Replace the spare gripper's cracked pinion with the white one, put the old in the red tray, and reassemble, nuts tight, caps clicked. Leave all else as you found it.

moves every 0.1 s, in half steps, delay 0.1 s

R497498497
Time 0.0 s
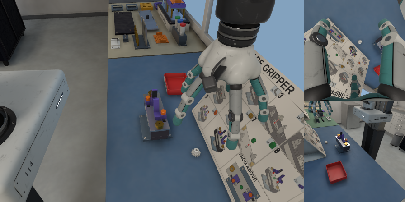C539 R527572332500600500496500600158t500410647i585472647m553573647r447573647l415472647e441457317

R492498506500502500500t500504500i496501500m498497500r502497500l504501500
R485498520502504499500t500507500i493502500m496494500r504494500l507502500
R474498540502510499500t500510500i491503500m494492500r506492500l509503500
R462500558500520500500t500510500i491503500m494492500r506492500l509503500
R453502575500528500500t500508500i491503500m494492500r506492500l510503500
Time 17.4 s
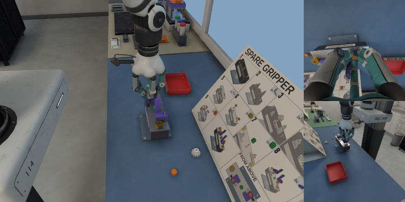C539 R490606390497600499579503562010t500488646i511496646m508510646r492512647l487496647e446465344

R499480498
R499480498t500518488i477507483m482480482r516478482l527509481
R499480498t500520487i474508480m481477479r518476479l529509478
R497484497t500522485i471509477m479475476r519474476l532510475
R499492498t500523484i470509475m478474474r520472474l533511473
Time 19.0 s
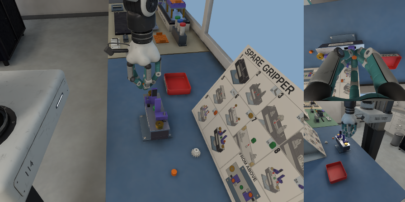C539 R487596392500600500579500562011t500488647i512497646m508511647r491512647l487496648e439461339

R496466501t500508496m491491493l513506493
R499480511500494500500i491502495
R501502526500488500500
R503530541500476500500l512506492
R507550552500464500500t500507496
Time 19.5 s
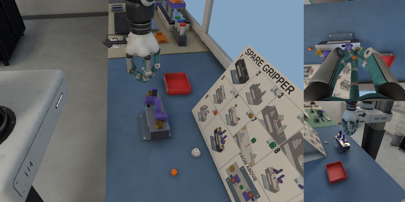C539 R487595398500600500573500569011t500488647i512496646m508511647r491512647l487496648e439462342

R506566560500450500500m491492494
R506576563502440499500t500508496m491491493l513506493
R506580563502436499500i490503495m490490493r509489493
R506580560502438499500t500509495i489503494m489489492r509488492l515506492
R505576553503444500500t500510494i487504493m489488491r510487491l516507490
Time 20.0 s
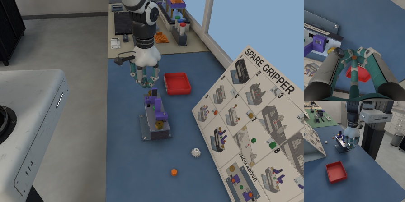C539 R489615415500600500528500596011t500488647i512496646m508511647r491512647l487496648e449476360

R503572544501454502500
R503560531502470499500
R500546518502482499500
R499532506
R500524500
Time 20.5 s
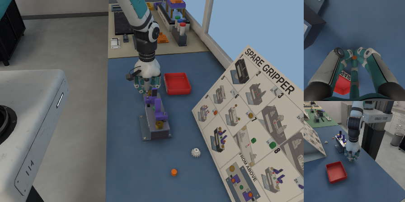C539 R490630423500600500502500600011t500488646i511497647m508511647r491512647l487496648e454488370

R497514497
R497504497
hold
hold
R497498497t500505498i493502497m494494496r505493496l508504496
R497496497t500500501i499500500m500499500r500499500l500501500
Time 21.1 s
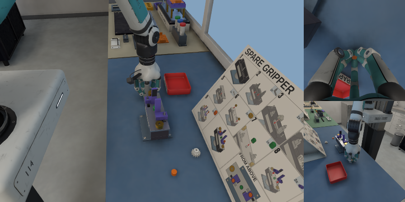C539 R490632423500600500502500600011t500488646i512497647m508511647r491512647l487496648e455489371

Rt500499500i501500500m500501500r500501500l499500500
Rr500501499
Rt500499499i501500499m500501499r500500499l499500499
Rr499500499
Rt500495499i505498499m503504499r497503499l495498499
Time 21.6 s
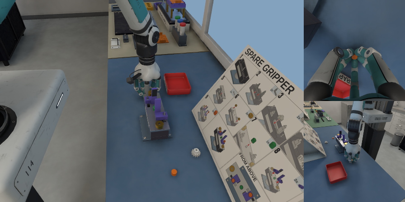C539 R490632423500600500502500600016t500486647i514496647m509513648r490514647l485496648e455489371

Rt500492500i508497500m504506499r495507499l492497499
Rt500492500r496506500
Rr498502500l496498500
R499494498
R499482498
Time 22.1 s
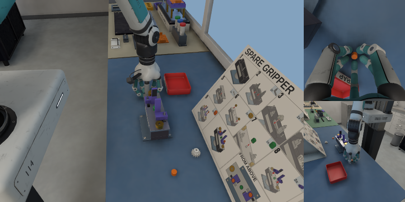C539 R490632423500600500502500600030t500477646i521494647m513518646r486519646l478493647e455488371

R499468498
R497454497500498500500
R499442496
R499424490500496500500
R502410480500496500500
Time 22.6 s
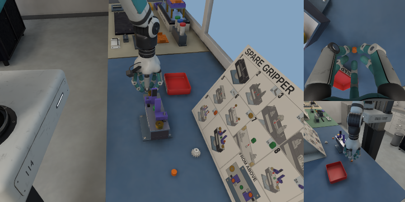C539 R490621422500600500501500600031t500477646i522493647m513519646r486519646l478493647e451480365

R502402465500494500500
R505406449500492500500
R509418433500492500500
R511430420500492500500
R512446409497492500500
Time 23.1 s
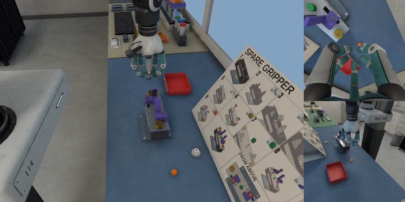C539 R492598410500600501495499600031t500477646i522493647m513519646r486519646l478493647e443466348

R513460403497492500500
R513474398498492501500
R515484396500494500500
R513494406499494498500
R510500421
